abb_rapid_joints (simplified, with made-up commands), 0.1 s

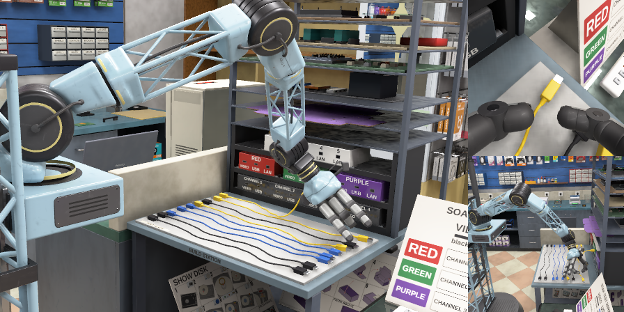R joints 29 62 34 95 74 -55 24, 860 -221 51, 36 -56 -74, -72 -68 17, 22, tips 0 -24 158, 30 125 157, 0 21 160, -30 125 157. Torso joints 630. Base. Camera -443 -998 579, 71 67 -23, 69 -72 3
MoveAbsJ [29.0,62.1,34.0,94.6,74.3,-54.6,23.8], v10, fine, tool0;
g_MoveTo 21.8;
Set_thumb [0.0,-23.9,157.5];
Set_index [30.3,124.9,156.6];
Set_middle [0.0,21.2,159.9];
Set_ring [-30.3,124.8,156.9];
Set_torso [630.2];
Set_base [0.0,0.0,0.0];

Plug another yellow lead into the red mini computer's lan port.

MoveAbsJ [28.9,63.3,33.7,93.7,73.7,-54.6,24.2], v80, fine, tool0;
Set_thumb [0.0,-23.8,157.7];
Set_index [30.3,125.0,156.5];
Set_middle [0.0,20.6,159.4];
Set_ring [-30.3,125.0,157.1];
